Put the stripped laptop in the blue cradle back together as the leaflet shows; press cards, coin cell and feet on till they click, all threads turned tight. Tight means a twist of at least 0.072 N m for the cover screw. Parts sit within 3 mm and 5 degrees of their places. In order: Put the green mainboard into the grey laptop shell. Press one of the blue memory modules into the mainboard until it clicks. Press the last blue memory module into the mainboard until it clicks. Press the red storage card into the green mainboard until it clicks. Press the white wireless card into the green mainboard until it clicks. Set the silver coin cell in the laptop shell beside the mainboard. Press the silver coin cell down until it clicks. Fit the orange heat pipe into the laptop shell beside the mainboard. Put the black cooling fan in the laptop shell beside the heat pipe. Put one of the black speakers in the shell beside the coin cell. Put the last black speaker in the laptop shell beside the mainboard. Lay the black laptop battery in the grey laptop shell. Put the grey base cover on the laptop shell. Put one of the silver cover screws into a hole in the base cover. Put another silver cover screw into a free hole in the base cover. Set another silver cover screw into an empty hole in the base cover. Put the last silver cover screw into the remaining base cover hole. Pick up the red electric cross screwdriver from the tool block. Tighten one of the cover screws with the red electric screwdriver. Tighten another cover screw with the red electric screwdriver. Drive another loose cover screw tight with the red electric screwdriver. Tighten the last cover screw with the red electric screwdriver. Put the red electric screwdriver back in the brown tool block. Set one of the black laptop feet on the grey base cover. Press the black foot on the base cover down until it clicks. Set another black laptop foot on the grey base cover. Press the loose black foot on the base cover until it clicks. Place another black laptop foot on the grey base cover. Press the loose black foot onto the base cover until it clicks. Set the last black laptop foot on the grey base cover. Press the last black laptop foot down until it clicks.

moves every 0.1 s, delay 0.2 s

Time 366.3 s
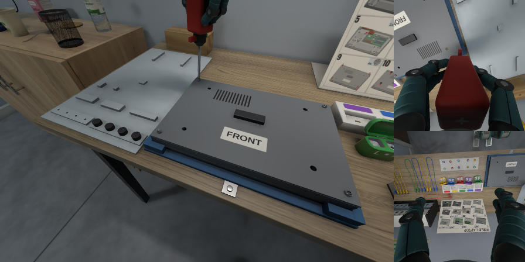C549 R617438264500600501407499537126t500425646i512574647m488574647e619415197 L501515343498600501429498570035t500527645i512475646m488475645e432445321 E522549

L499501500
L499500500
L499499500
L500497500t500454473m500537483
L500495500
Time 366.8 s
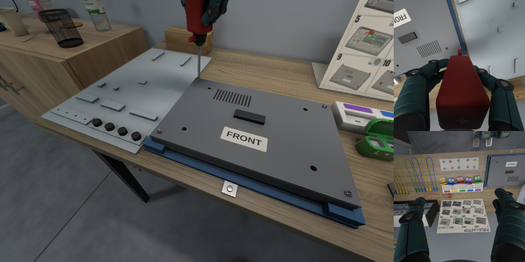C549 R617438264500600501407499537126t500425646i512574647m488574647e619415197 L501515343498600500427498568035t500527645i512475646m488475645e432445320 E522549

hold
hold
hold
hold
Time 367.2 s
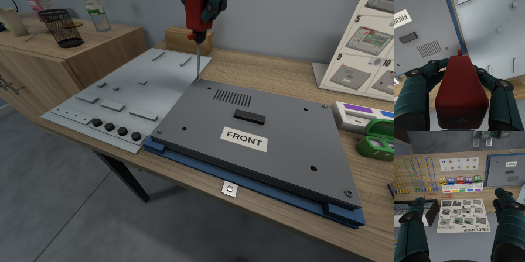C549 R617438264500600501407499537126t500425646i512574647m488574647e619415197 L501514343497600500427498568035t500527645i512475646m488475645e432444320 E522549

L500488501500494500500
L499477504500488500500
L497473516500481500500
L495477526500477501500
L495483527500481500500
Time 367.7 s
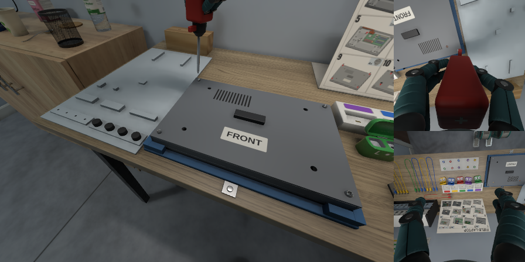C549 R617438264500600501407499537126t500425646i512574647m488574647e619415197 L501509343498600500421498562035t500527645i512475646m488475645e432442320 E522549

L497490521500488500500
L498495512500494500500
hold
hold
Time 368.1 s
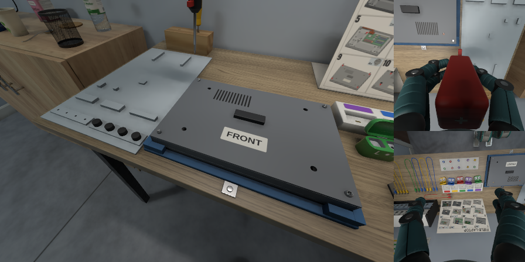C549 R617438264500600501407499537126t500425646i512574647m488574647e619415197 L498501354497600499407498537035t500527645i512475646m488475645e435440320 E522549

hold
B501501500
B506504500
B516511500
B528518500
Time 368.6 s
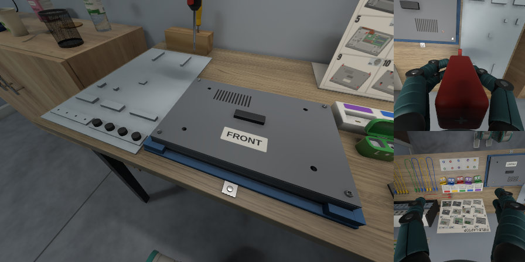C549 R617438264500600501407499537126t500425646i512574647m488574647e619415197 L498501355498600499407498537035t500527645i512475646m488475645e434440320 E522549

B538525500
B545529500
B548532500
B547532500
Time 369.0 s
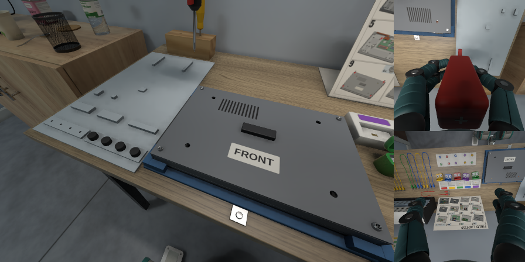C549 R617438264500600501407499537126t500425646i512574647m488574647e619415200 L498501355497600499407498537035t500527645i512475646m488475645e434440323 E522549

B544529500
B538525501
B530519501
B519512500
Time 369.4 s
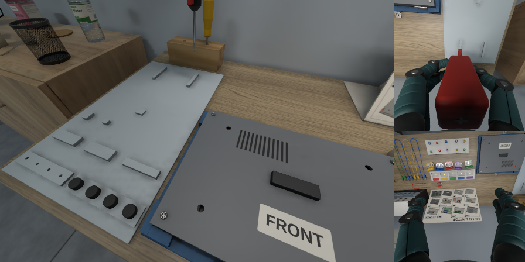C549 R617438264500600501407500537126t500425646i512574647m488574647e619415199 L498501355498600499407498537035t500527645i512475646m488475645e434440321 E522549

hold
L501497496
hold
hold
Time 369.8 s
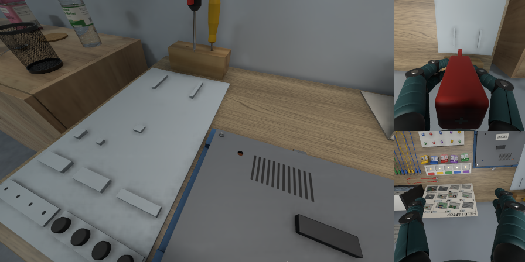C549 R617438264500600500407500537126t500425646i512574647m488574647e620415196 L498502355498600498407498537035t500527645i512475646m488475645e435440319 E522549

hold
hold
hold
hold
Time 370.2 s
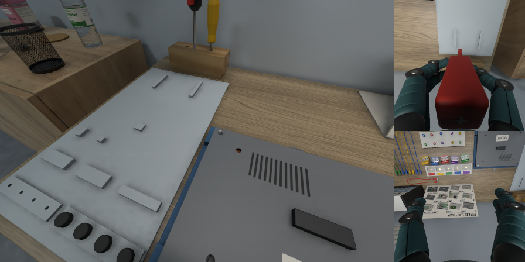C549 R617438264500600501407499537126t500425646i512574647m488574647e619415197 L498501355497600499407498537035t500527645i512475646m488475645e435440320 E522549

hold
hold
L491499504
L483499509
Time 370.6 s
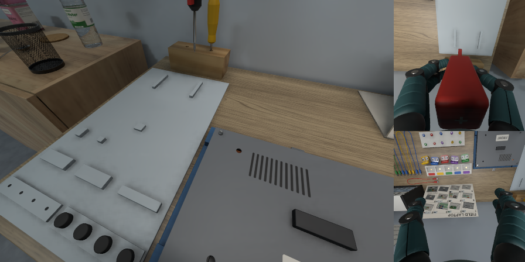C549 R617438264500600501407499537126t500425646i512574647m488574647e619415197 L498501355498600499407498537035t500527645i512475646m488475645e435440320 E522549

L484500524
L491502539
L501503544
L509503542
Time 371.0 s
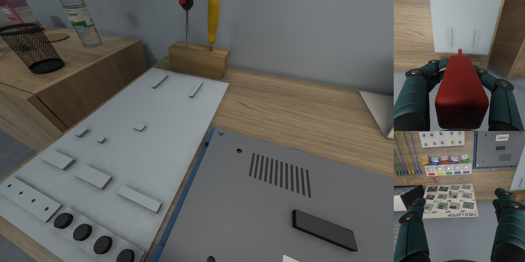C549 R617438264500600501407499537126t500425646i512574647m488574647e620415197 L493501360498600499407498537035t500527645i512475646m488475645e433441320 E522549

L510501532
L507500521
L504500512
hold
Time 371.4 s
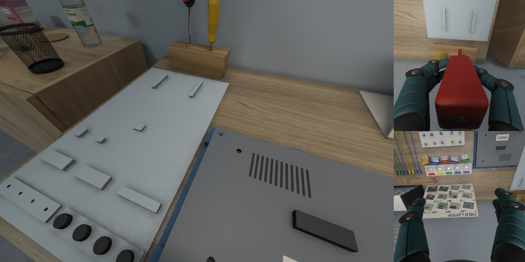C549 R617438264500600501407499537126t500425646i512574647m488574647e619415197 L495503377498600498407499537035t500527645i512475646m488475645e448446321 E522549

hold
hold
hold
hold
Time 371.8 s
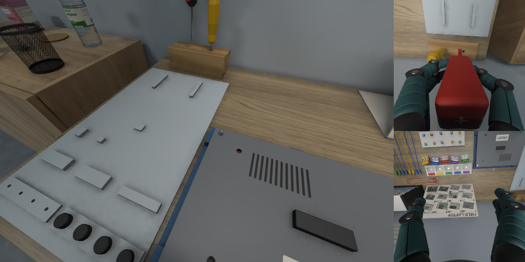C549 R617438264500600501407499537126t500425646i512574647m488574647e619415197 L496503380498600499407498537035t500527645i512475646m488475645e454447320 E522549

hold
hold
hold
L501498499
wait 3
L493500503501500499500
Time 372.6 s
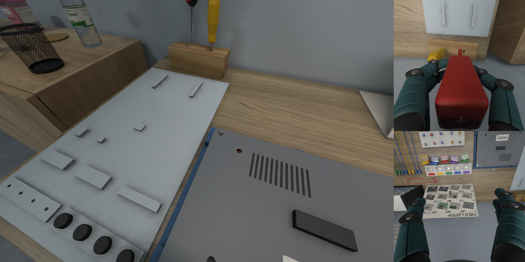C549 R617438264500600501407499537126t500425646i512574647m488574647e619415197 L496503380498600499407498537035t500527645i512475646m488475645e454447320 E522549

L487502506
L488506505
L494508502501500500500
L497506501
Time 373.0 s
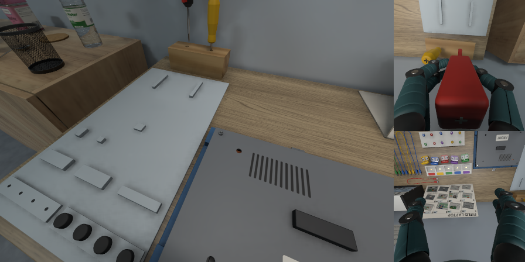C549 R617438264500600501407499537126t500425646i512574647m488574647e620415197 L492505382499600500407499537035t500527645i512475646m488475646e451447321 E522549

hold
hold
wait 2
L501501500
L501503500
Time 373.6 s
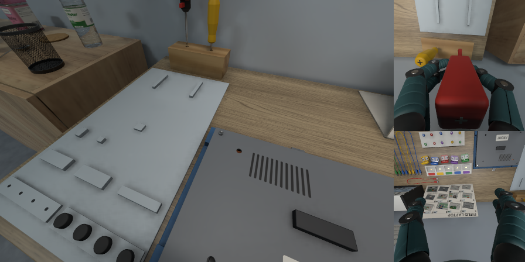C549 R617438264500600501407499537126t500425646i512574647m488574647e619415197 L491506382498600500407498537035t500527645i512475646m488475646e449448321 E522549

L500504500
L500503500
L500503499
L500502499
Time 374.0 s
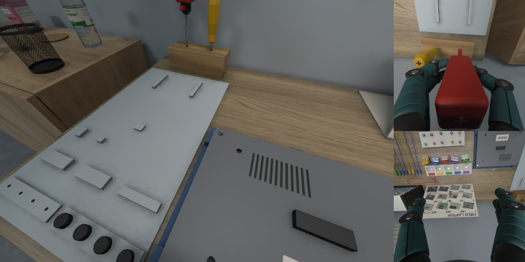C549 R617438264500600501407499537126t500425646i512574647m488574647e619415197 L491508382498600500407498537035t500527645i512475646m488475646e449449321 E522549

hold
L500499500
hold
L500499500499501500500
hold
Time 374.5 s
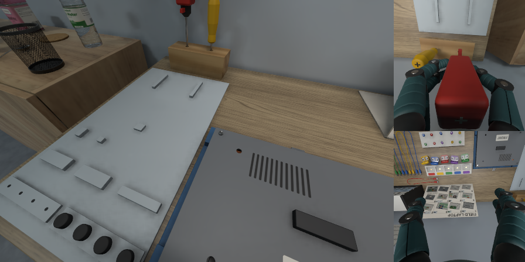C549 R617438264500600501407499537126t500425646i512574647m488574647e619415197 L491509382498600501407498536035t500527645i512475646m488475646e449449321 E522549

hold
hold
L500506500
L500514500501499499500
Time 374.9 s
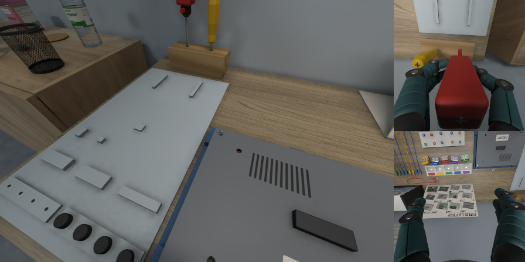C549 R617438264500600501407499537126t500425646i512574647m488574647e619415197 L491509382498600500407498537035t500527645i512475646m488475646e450450321 E522549

L500520499i500537483m500537482
L500521500
L501520500
L501517500
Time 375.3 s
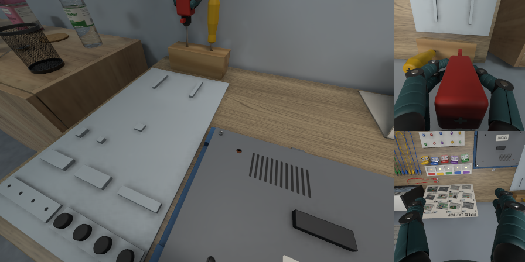C549 R617438264500600501407499537126t500425646i512574647m488574647e619415197 L491516382499600500407499536035t500527645i512475646m488475646e449452321 E522549

L501511500
L500507499
hold
hold
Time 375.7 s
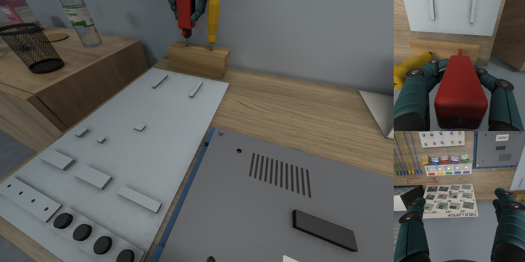C549 R617438264500600501407499537126t500425646i512574647m488574647e619415197 L491523382499600501407498536035t500527645i512475646m488475646e449456321 E522549

hold
L501500500t500474490i500520494m500520493
Lt500500501i500501500m500501500
Lt500501500i500499500m500499500
Lt500502500i500498500m500498500
Lt500503499i500497500m500497500
Lt500505500i500493500m500494500
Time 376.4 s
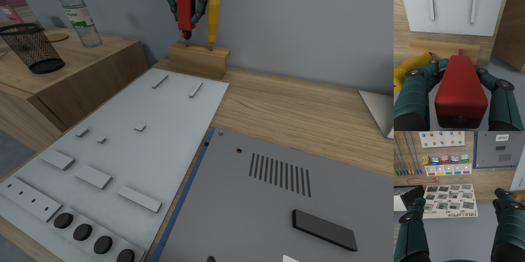C549 R617438264500600501407499537126t500425646i512574647m488574647e619415197 L492523382499600501407499536039t500530645i512473646m488473646e449457321 E522549

Lt500506500
Lt500504500
Lt500501500
hold
